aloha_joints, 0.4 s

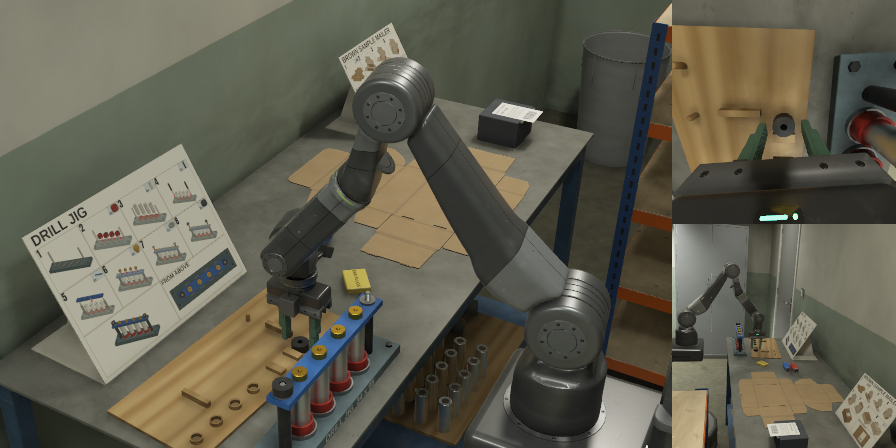R joints -8 49 93 0 39 -82, 541 4 36, 0 0 -100, -100 0 0, 48. Torso joints 490. Base. Camera -183 1198 1147, 41 -75 -53, -88 -48 0
[-0.145, 0.849, 1.616, -0.002, 0.680, -1.427, 0.44, 0.490, 0.000, 0.000, 0.000]

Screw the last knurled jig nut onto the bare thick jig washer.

[-0.146, 0.874, 1.618, -0.002, 0.650, -1.425, 0.44, 0.490, 0.000, 0.000, 0.000]
